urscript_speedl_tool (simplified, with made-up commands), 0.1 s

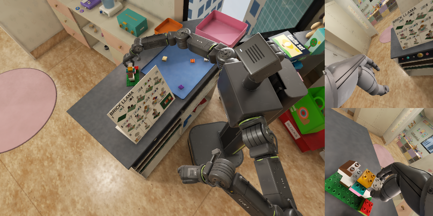R -297 1055 881, 1 100 0, -100 1 -6, 26, tips 13 18 104, 20 56 106, 5 57 105, -9 36 47, -18 35 43. L 58 796 100, 0 100 0, 99 0 -11, 30, tips 13 -10 104, 12 -69 105, 5 -37 63, -8 -34 55, -17 -32 50. Base. Camera 1157, -5 89 45, 100 6 0

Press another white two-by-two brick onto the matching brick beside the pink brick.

right: speedl(in_tool([0.001, 0.008, 0.013, 0.00, 0.00, 0.00]), a=5)
right: rq_move(219)
right: set_thumb([0.000, 0.000, 0.000])
right: set_index([0.000, 0.000, 0.000])
right: set_middle([0.000, 0.000, 0.000])
right: set_ring([0.000, 0.000, 0.000])
right: set_little([0.000, 0.000, 0.000])
left: speedl(in_tool([0.000, 0.000, 0.000, 0.00, 0.00, 0.00]), a=5)
left: rq_move(159)
left: set_thumb([0.000, 0.000, 0.000])
left: set_index([0.000, 0.000, 0.000])
left: set_middle([0.000, 0.000, 0.000])
left: set_ring([0.000, 0.000, 0.000])
left: set_little([0.000, 0.000, 0.000])
set_base([0.000, 0.000, 0.00])
